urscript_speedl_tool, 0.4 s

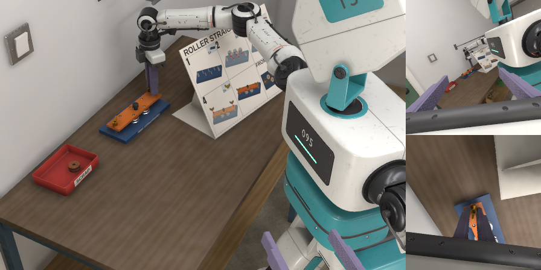R -162 1093 1581, 0 100 0, 48 1 -88, 16. L 186 818 700, -27 7 96, 94 23 25, 128. Base. Camera 1157, 0 63 78, 100 0 0

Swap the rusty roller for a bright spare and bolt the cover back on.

speedl(in_tool([0.000, 0.000, 0.000, 0.00, 0.00, 0.00]), a=5) # right
rq_move(164) # right
speedl(in_tool([0.000, 0.000, 0.000, 0.00, 0.00, 0.00]), a=5) # left
rq_move(0) # left
set_base([0.000, 0.000, 0.000])
